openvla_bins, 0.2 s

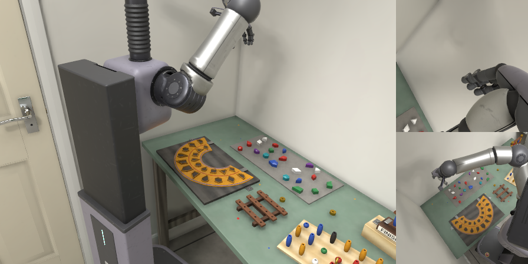R 171 -357 1240, -2 87 48, 65 -36 67, 81, tips 13 -10 103, 18 89 104, 3 90 105, -11 90 102. Base. Camera 1527, 1 -87 -49

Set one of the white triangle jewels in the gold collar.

128 128 128 128 128 128 255 128 128 128 128 128 128 128 128 128 128 128 128 147 122 135
